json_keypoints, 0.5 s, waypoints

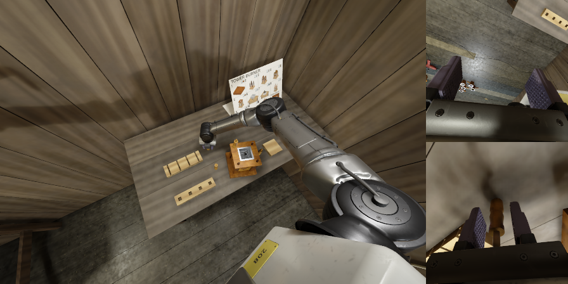R 522 -266 843, 0 0 -100, -69 -72 0, 38. L 352 380 1466, 0 0 -100, 0 -100 0, 94. Base. Head -40 63. Camera 208 -41 1645, 35 -29 -89, -65 -76 0
{"right": {"points": [521.4, -265.7, 963.2, 541.8, -245.2, 843.2, 501.4, -287.0, 843.3]}, "left": {"points": [351.9, 380.4, 1586.3, 351.9, 323.3, 1466.3, 351.9, 437.3, 1466.3]}, "base": [0.0, 0.0, 0.000], "head": [-0.701, 1.098]}

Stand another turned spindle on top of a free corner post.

{"right": {"points": [521.8, -266.4, 963.5, 528.7, -258.8, 843.5, 514.9, -273.5, 843.5]}, "left": {"points": [351.9, 380.3, 1586.5, 351.8, 323.3, 1466.5, 351.8, 437.3, 1466.5]}, "base": [0.0, 0.1, 0.000], "head": [-0.700, 1.098]}
